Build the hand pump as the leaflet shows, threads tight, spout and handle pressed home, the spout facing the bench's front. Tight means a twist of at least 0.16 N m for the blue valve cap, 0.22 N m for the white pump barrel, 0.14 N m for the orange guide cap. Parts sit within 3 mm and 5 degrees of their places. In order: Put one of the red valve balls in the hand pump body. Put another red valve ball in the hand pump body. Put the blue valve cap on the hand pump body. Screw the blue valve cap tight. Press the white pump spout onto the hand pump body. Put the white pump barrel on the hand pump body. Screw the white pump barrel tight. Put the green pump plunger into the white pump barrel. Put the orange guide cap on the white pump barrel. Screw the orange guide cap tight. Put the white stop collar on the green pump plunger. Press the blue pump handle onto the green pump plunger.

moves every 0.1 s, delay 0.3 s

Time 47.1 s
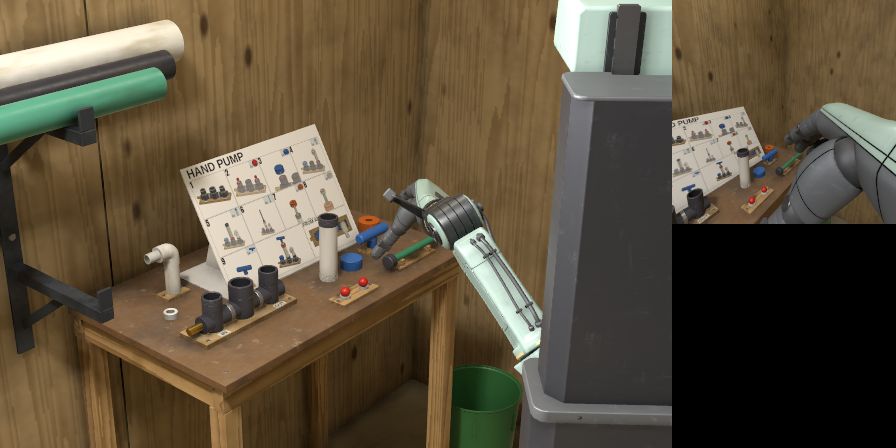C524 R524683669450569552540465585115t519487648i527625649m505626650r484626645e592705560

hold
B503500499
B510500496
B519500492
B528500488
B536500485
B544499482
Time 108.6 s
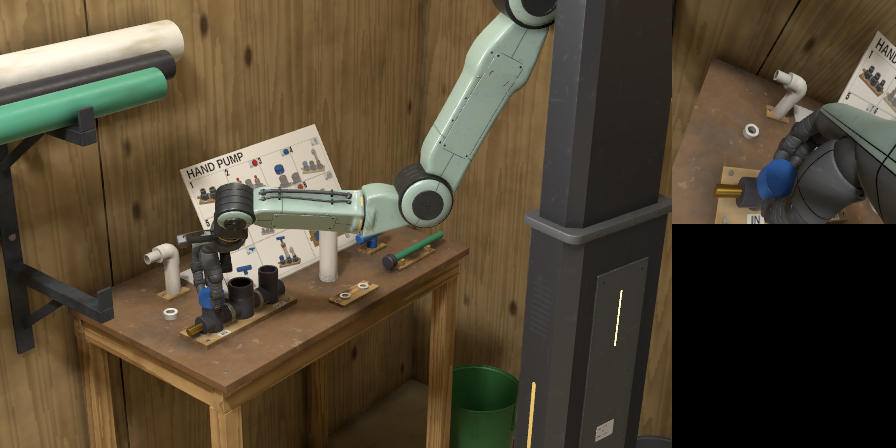C524 R437734702499600500470500595044t520523649i531586650m508587650r486552568e538676686

R501499500500530500500t500520496
R501499500500522500500t501522495i499490498m499490497
R501499500500512499500t501524495
R501499501500504499500i499489498
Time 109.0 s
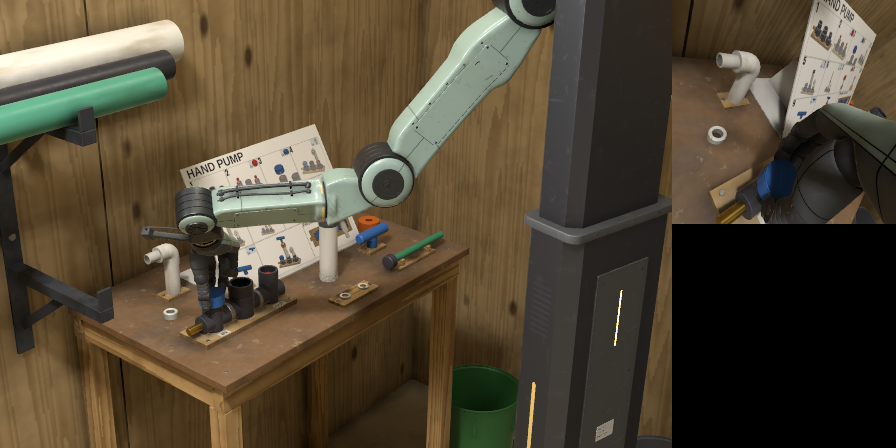C524 R437734702500600500525500597044t520523649i531586650m508587650r486552568e520664682

hold
hold
Rt500514498i499494499m500494499
Rt500502500i500499500m500499500
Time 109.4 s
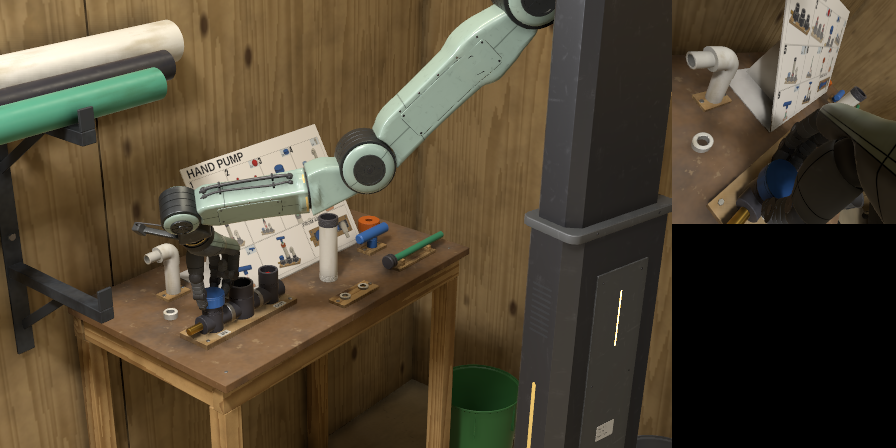C524 R437734702500600501540499592044t520523649i531586650m508587650r486552568e512658682

R501500500500498500500t500499500i500501500m500501500
R501500500500496500500
R500500500499490501500i500501500m500501500
R500500500499483501500t499500500i500501500m500502500
R500500500500475500500t499497500i500504500m500504500
R500500500500468500500t499496500i500504500m500504500
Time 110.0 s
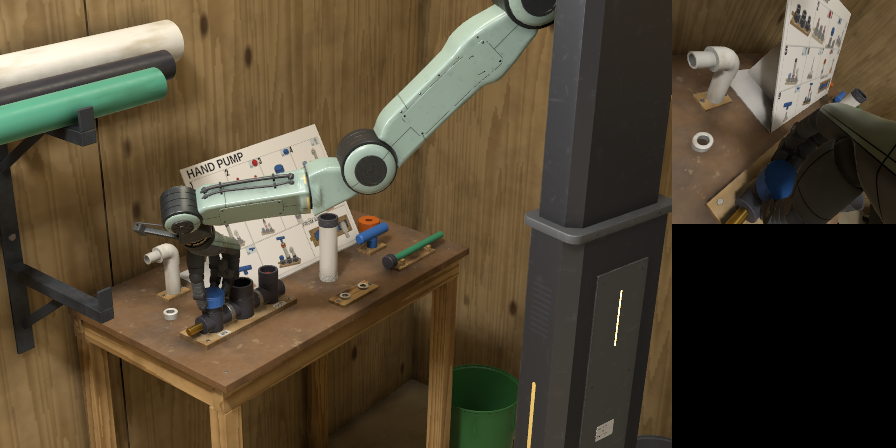C524 R437734702500600501538499593048t520520649i532587650m508588650r486552568e513658682

R500500500500465501500r500500501
R500500500500463501500t500500499i499502500r500498505
R500500500500462501500t500502500m500501500r500497508
R500500500500463501500r500497508
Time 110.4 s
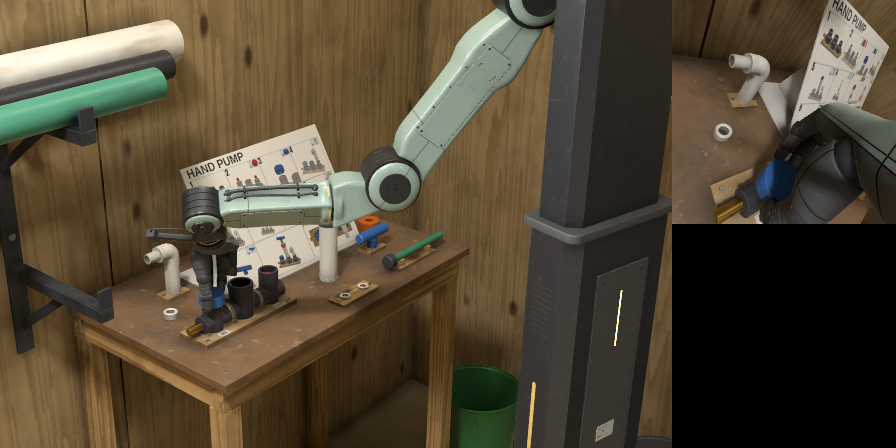C524 R437734702501600500502500600053t520518649i532590650m508591650r486552568e525668683

R500500500500465501500r500499506
R499500500500466501500t500501500r500500504
R499500500500468501500
R500500500499470501500
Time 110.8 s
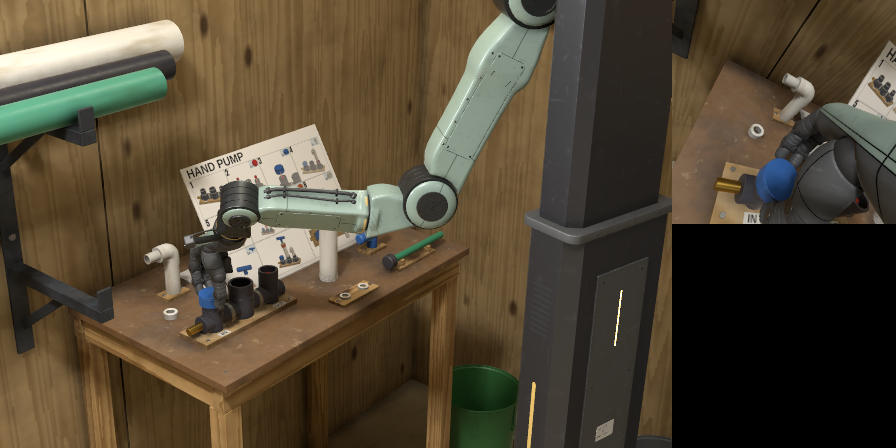C524 R437734702501600500447500585055t520519649i531592650m508593650r486549575e542678687

R500500500499471501500r500500501
R500500500499471500500
R499499500499472500500
R499500500500473501500
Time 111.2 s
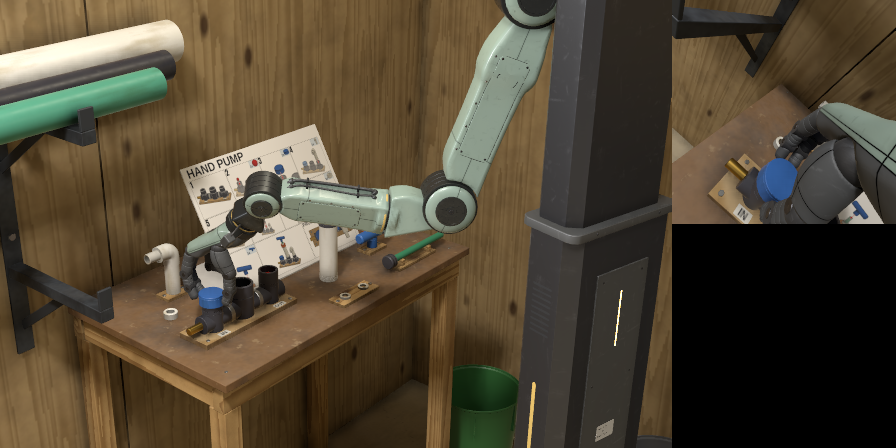C524 R437734702500600500413500549054t520519649i531592650m508593650r486549579e551681691

R500500500500473501500
R500500500499472500500
R500500500499472499500
R500500500499471499500
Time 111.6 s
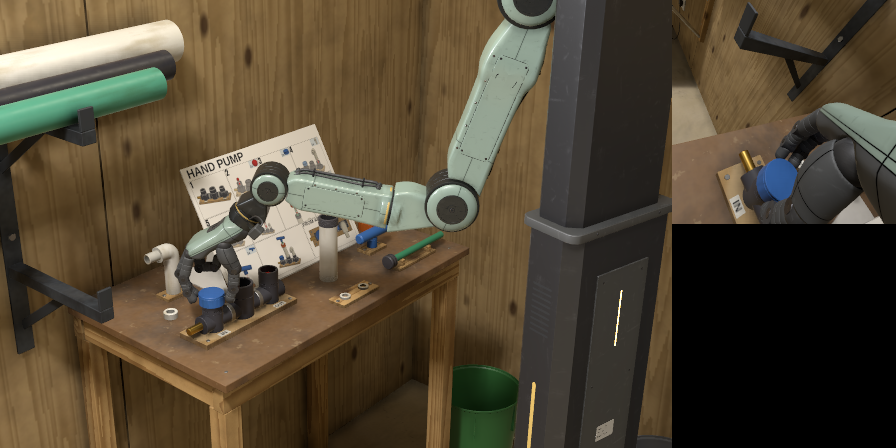C524 R437734702500600501400500508054t520519649i531592650m508593650r486549580e553682694

R500500500500469500500
R500500500500468500500
R500500500499467500500
R500499501499465499500
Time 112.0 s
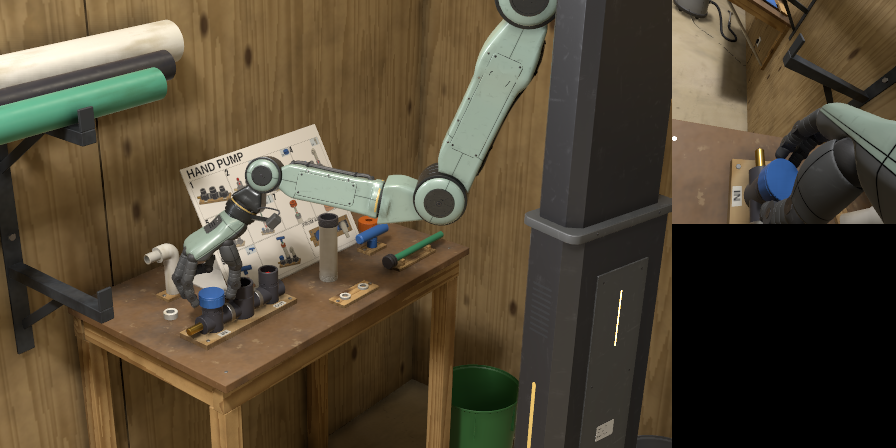C524 R437734701500600500407500464054t520519649i531592650m508593650r486549580e547680699

R500499501500464499500
R500500500500464499500
R500500500500465499500
R500499500500470499500
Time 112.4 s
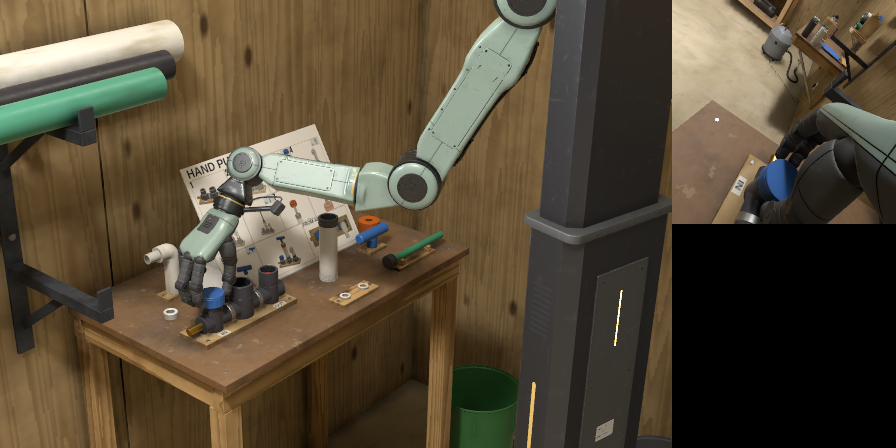C524 R437734701500600500437500423054t520519649i531592650m508593650r486549580e535673705

R501499500500477499500
R501499500500487500500
hold
hold
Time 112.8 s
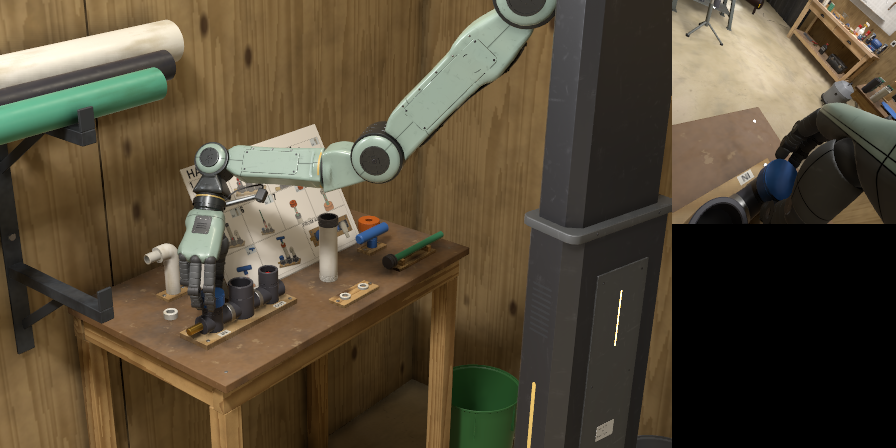C524 R437734701500600500484500401054t520519649i531592650m508593650r486549580e518662709

hold
R500501500t500502500i500498500m500498500
R499501500t500505500i500495500m500495500
R499500500500501500500t500505500i500494500m500495500
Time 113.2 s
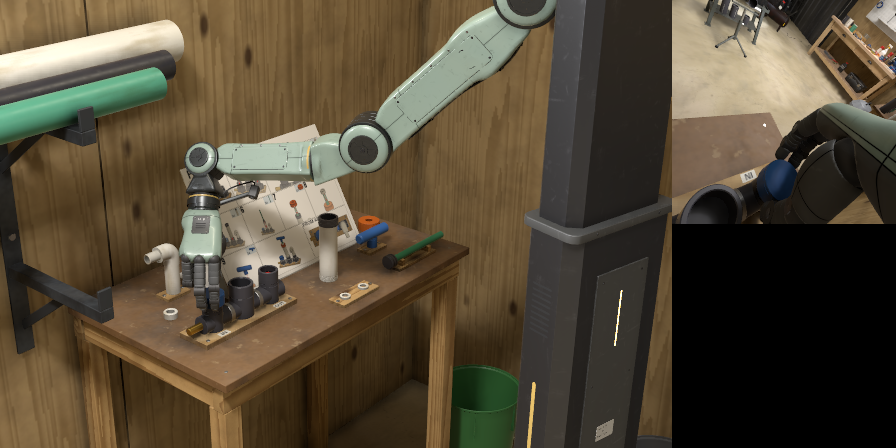C524 R437733701499600500495500400054t520519649i531592650m508593650r486549580e514658710

R500500500500504500500t499500500i500495500m500495500
R500500500500510500500t500515497i499494498m500494498r500500499
R500500500500516500500t503536490i498484496m500485495r500500496
R500500500500525500500t506552480i497477493m499478491
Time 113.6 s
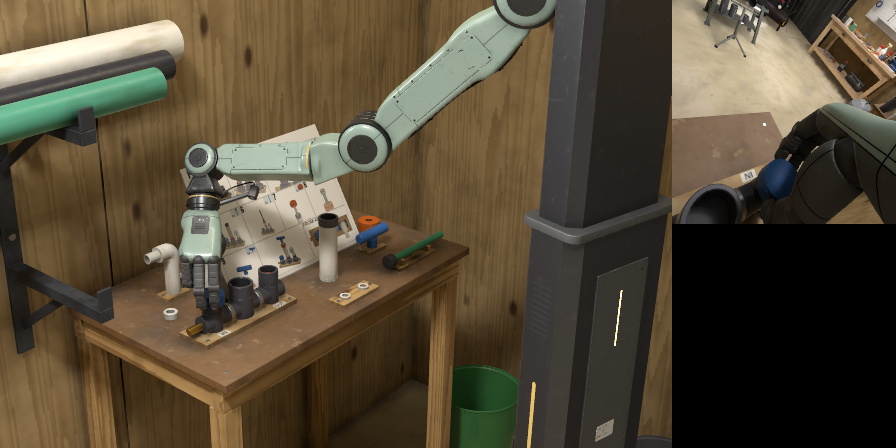C524 R437734701500600500495500400048t520522649i531588650m508589650r486549580e514658710

R500500499500532500500t506545484i498479495m499481493r500500496
R500499499500536500500t505543485i498478494m500480493r500500497
R499499499500537501500t505538488i498481495m500483494r500500497
R499500499500537501500t504531492i498484497m500486496r500501497
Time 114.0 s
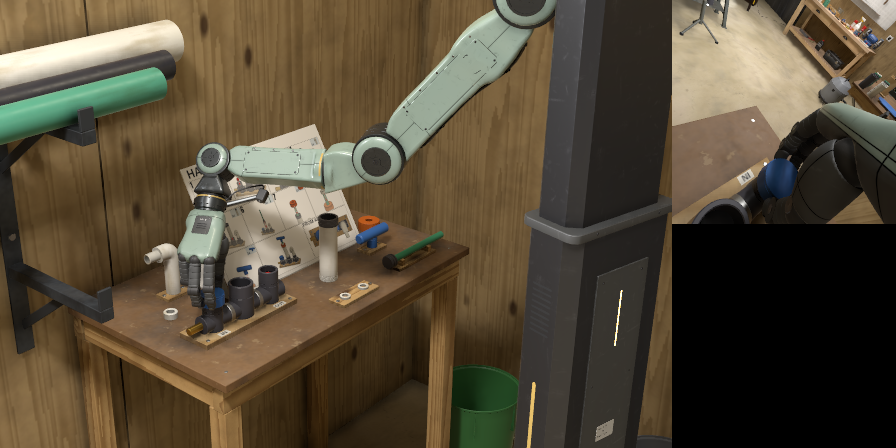C524 R437734702500600500470500405042t519525648i531586649m508586649r486549576e523665708

R500500499500535501500t503524494i498488497m500489497r500501497
R499500499501533500500t503517497i499492499m500493499r500501497
R499500500501531500500t503511498i499494499m500495499r500501497
R500500500501530501500t503509499i499496499m500497499r500501497
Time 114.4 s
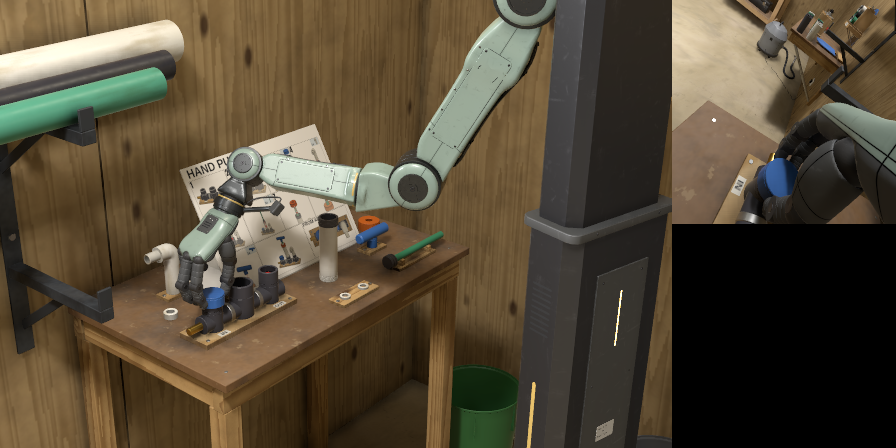C524 R437734702500600500424500435042t519525649i531586650m508586649r486549573e539676703

R500500500500529501500
R500500500500528500500t502515498i499493499m500494499r500501499
R500500499501528500500t503523495i499489498m500490497
R499500499501528500500t503529493i498485497m500487496
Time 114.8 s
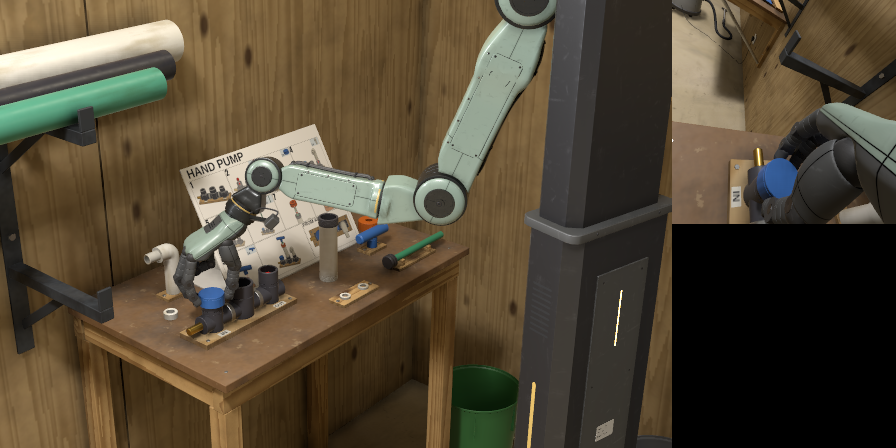C524 R437734702500600500402500479044t520523649i531587650m508587650r486550569e550680697

R499500500501528500500t503527493i498486497m500488496
R499500500501528500500t504526494
R499499500501529500500t503524495i498488498m500489497
R499499500500529500500t503523495m500490497
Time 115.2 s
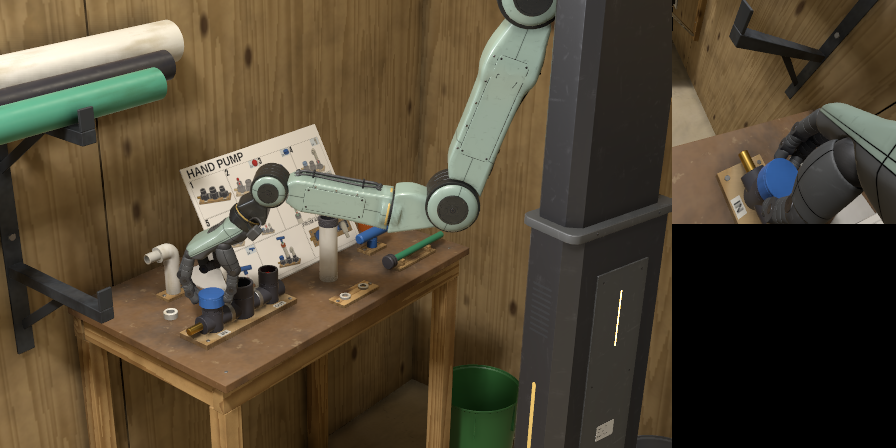C524 R437734702500600499402500522043t519524649i531586650m508587650r486551568e553682693

R499500500500531500500t503522496i499489498
R500500500501533499500t503520496m500491498
R500500500501535499500t503519496i499490498m500492498
R499500500501536499500t503517497i498491498m500493498
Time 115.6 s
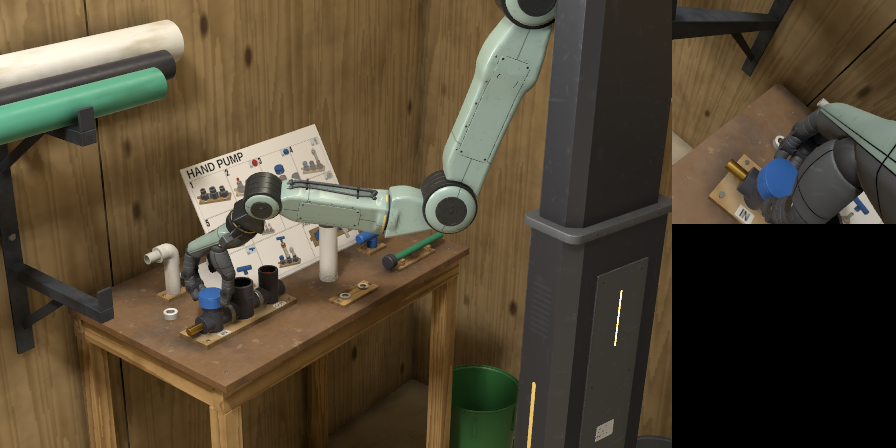C524 R437734702500600499421500561043t520524649i531586650m508586650r486551568e550681690

R499500500500537499500t503516497
R500500501500538499500i499492498
R500499501501537499500
R500499500501535499500t502520496i499491498m500492498
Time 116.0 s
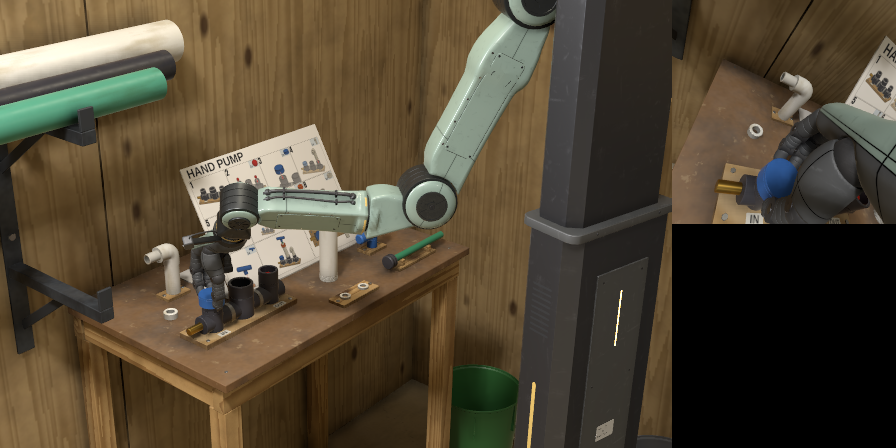C524 R437734702499600500463500593043t520524649i531586650m508586650r486551568e538676686

R500499500500529499500t502522496i498490498
R500499501500523499500t503523495i498489498m500491497
R500499501500514499500
R500499501500505499500
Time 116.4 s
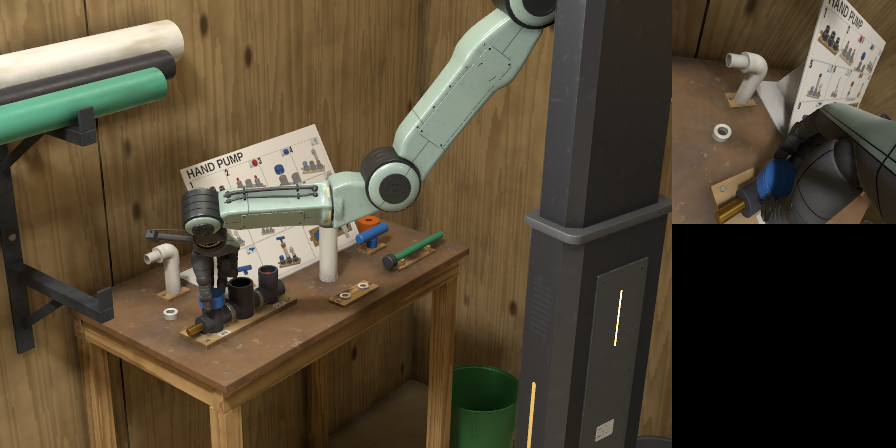C524 R437734702499600500518500598044t520523649i531586650m508586650r486551568e521665682

hold
hold
R500499501500500500500t502515498i499493499m500494499
Rt500503500i500498500m500499500
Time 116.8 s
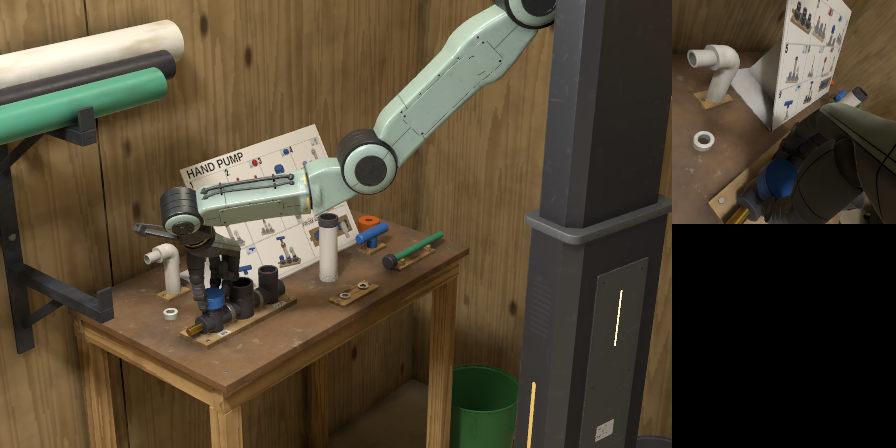C524 R437734702500600500539500592043t520524649i531586650m508586650r486551568e512658682

R500499501500499500500t500499500i500501500m500501500
R500500500500497500500
R500500500500491500500i500501500m500501500
R500500500500483500500t500500499i500501500m500501500
R500500500500475500500t500497500i500504500m500504500
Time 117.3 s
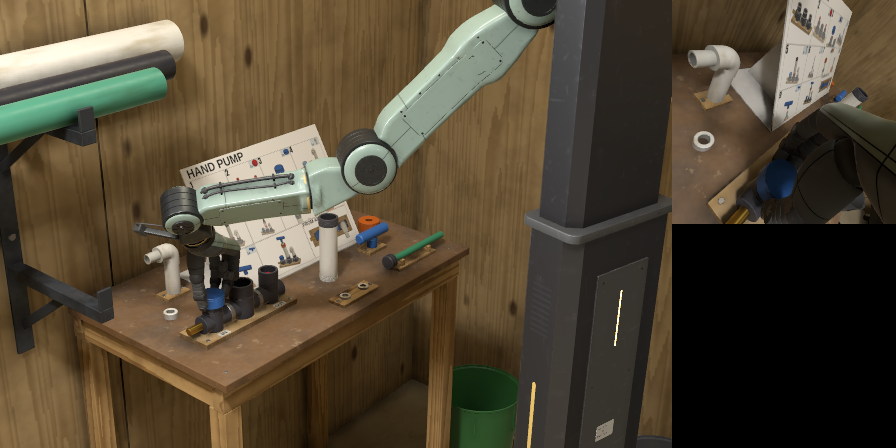C524 R437734702500600500538500592047t519521649i531587650m508587650r486551568e512658682

R501500500500469500500t500496500i500504500m500505500
R501500500500465501500m500503500
R500500500500462501500t500499500i500502500r500498504
R500500500500462500500t499501500r500497507
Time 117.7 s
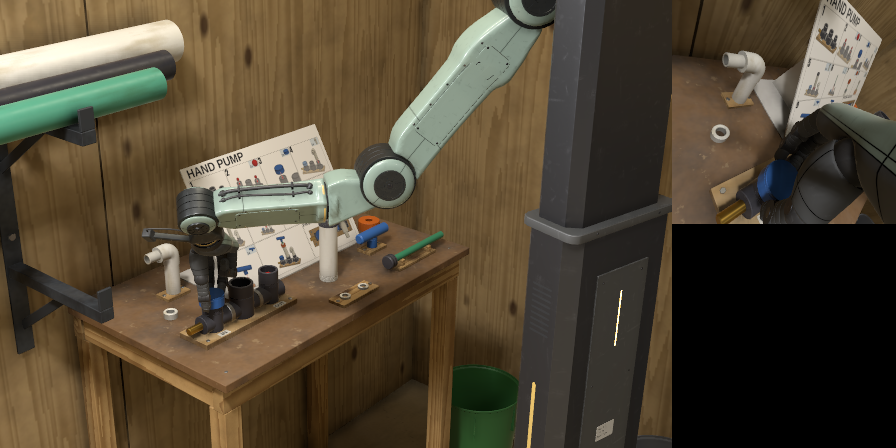C524 R436734702501600500509500600051t520520649i531590650m508590650r486551568e521665683

R500501500500464500500r500497508
R500501500500465501500t500502500r500499507
R500500499499466501500t500501500r500500505
R500500500499468501500
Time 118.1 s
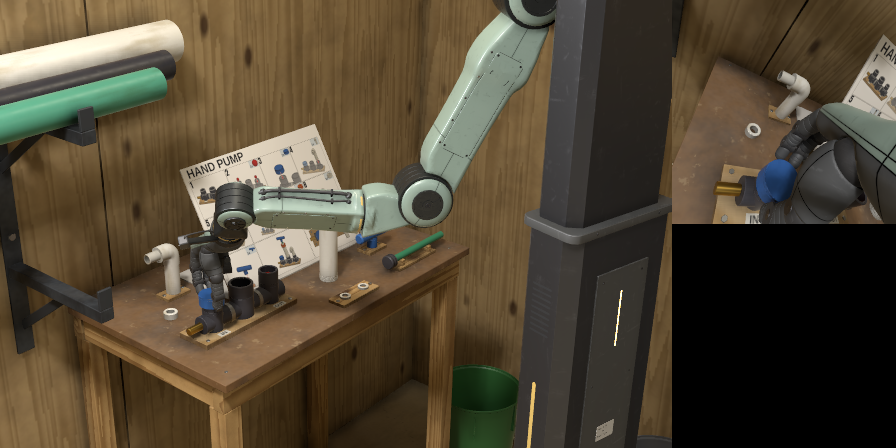C524 R437734702501600500453500588055t520518649i531593650m508592650r486549573e538676686

R500500500500470501500
R500501500499471501500
R500501500499472500500
R500500500499472500500
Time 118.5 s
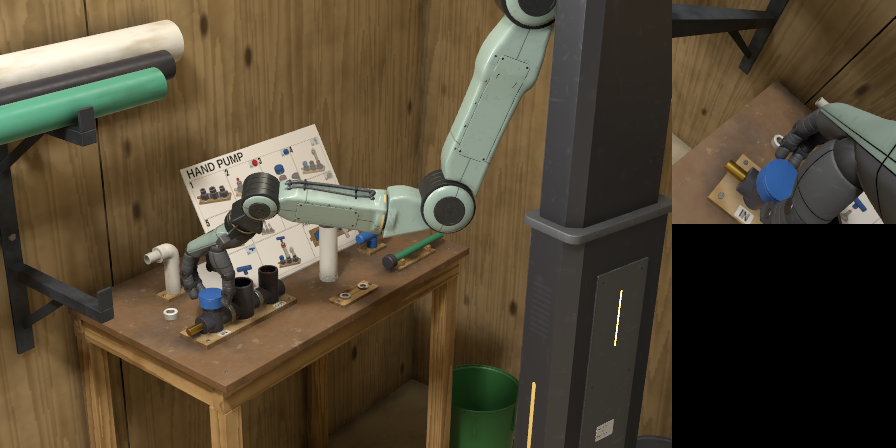C524 R437734702501600501416500554054t519519649i531593650m508592650r486548579e549681690

R500500500499472500500
R500500500499473501500
R499500500500473500500
R500500500500473500500
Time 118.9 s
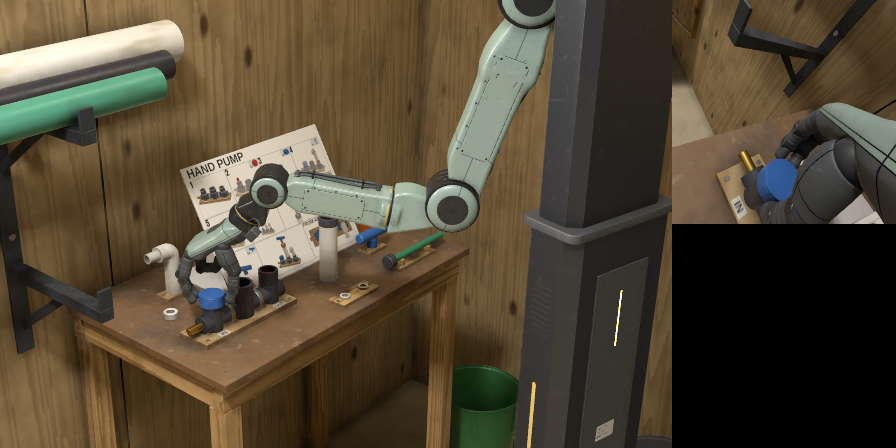C524 R437734701500600500401500513054t519519649i531593650m508592650r486548579e553682693

R500500500499472500500
R500500500499470500500
R500500500500468500500
R500500501500467499500
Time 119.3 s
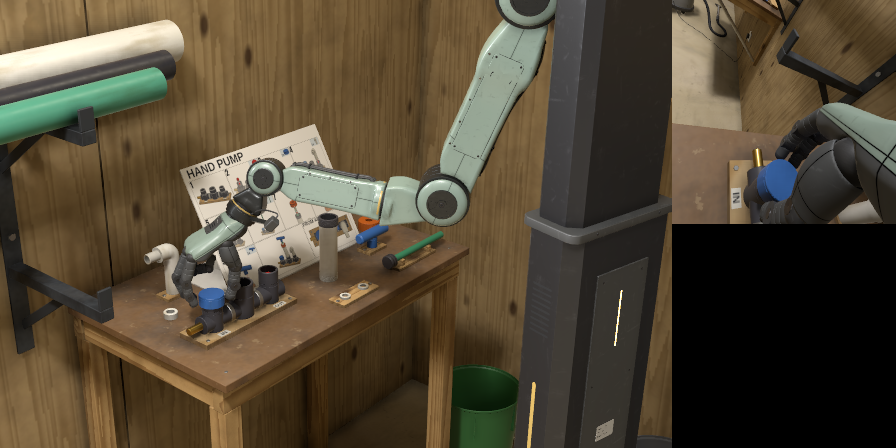C524 R437734701500600500404500471054t519519649i531593650m508592650r486548579e549680697

R500500501500465499500
R500500500500464499500
R501500500500464499500
R501499500500464499500
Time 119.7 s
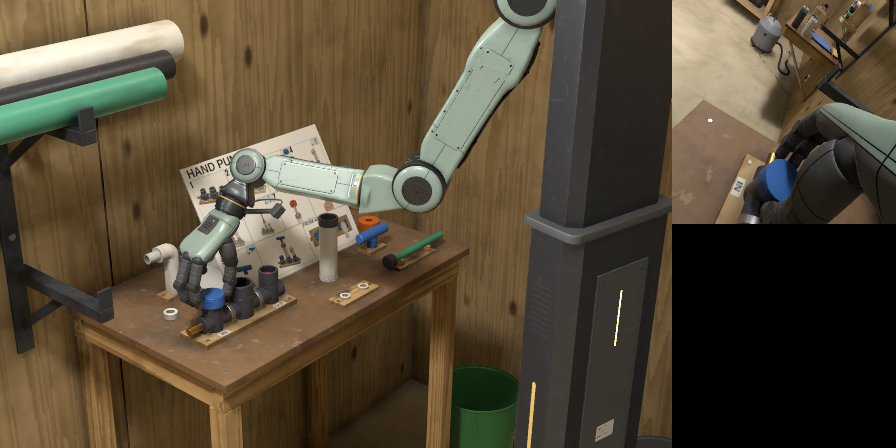C524 R437734701499600501430500428054t519519649i531593650m508592650r486548579e539676703

R500499500499470499500
R500499500500477499500
R501499500500486500500
R501499500500495500500
